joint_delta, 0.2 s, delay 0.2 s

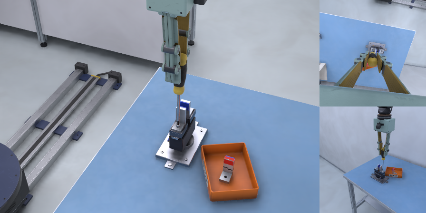R joints 3 44 74 1 61 -5, 949 -44 265, 1 1 -100, -3 100 1, 31. Torso joints 166. Camera 1257 -831 881, -31 69 -65, 92 40 -1

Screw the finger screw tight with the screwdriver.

R498501499498502878469
